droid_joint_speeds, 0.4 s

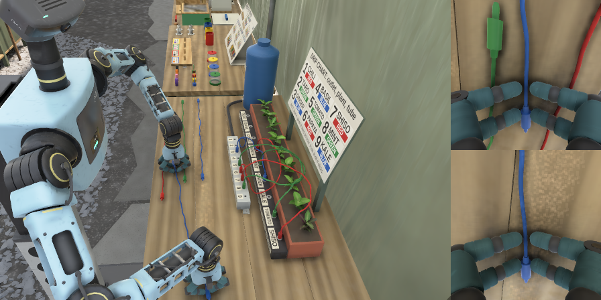R joints 23 50 -52 102 49 -79 32, 396 -245 -8, 0 1 -100, 99 17 0, 8, tips 19 -12 109, 19 12 109, -19 13 109, -19 -13 109. L joints 40 71 -87 121 50 -62 71, 295 266 -7, 0 -2 -100, -98 -18 0, 8, tips 19 12 109, 19 -12 109, -19 -13 109, -19 13 109. Torso joints 790. Base. Camera 375 -743 926, 9 77 -63, 100 -9 3

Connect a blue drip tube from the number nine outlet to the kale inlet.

[0.01, -0.01, 0.00, -0.02, 0.00, 0.00, -0.01, 1.00, 0.000, 0.017, 0.000, 0.000, -0.018, 0.000, 0.000, 0.005, -0.001, 0.000, -0.005, -0.001, 0.00, -0.01, 0.00, -0.02, 0.00, 0.01, -0.01, 1.00, 0.000, -0.015, -0.001, 0.000, 0.018, 0.000, 0.000, -0.006, -0.001, 0.000, 0.005, -0.001, -0.001, 0.000, 0.000, 0.000]
